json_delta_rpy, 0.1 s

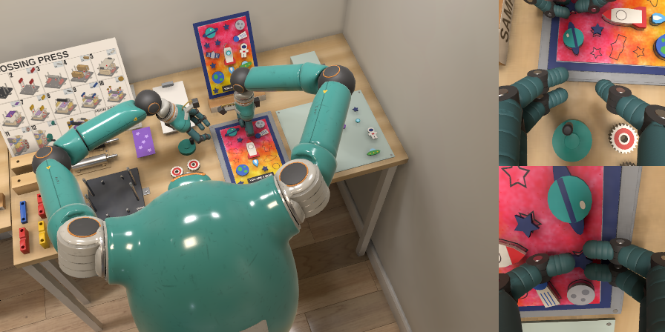R 494 -218 8, 1 0 -100, 100 1 1, 7, tips 0 -15 129, 12 9 131, -12 9 131. L 472 -83 78, 1 -58 -81, -100 -1 -1, 26, tips 0 22 145, 12 -21 146, -12 -21 146. Base. Camera -483 -23 1381, 52 -10 -85, -26 -96 -4

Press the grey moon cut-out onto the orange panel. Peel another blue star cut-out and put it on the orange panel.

{"right": {"grip": 0.09, "thumb": {"thumb_x": 0.0, "thumb_y": -1.4, "thumb_z": 0.2}, "index": {"index_x": 0.0, "index_y": 1.2, "index_z": 0.3}, "middle": {"middle_x": 0.0, "middle_y": 1.1, "middle_z": 0.0}}}
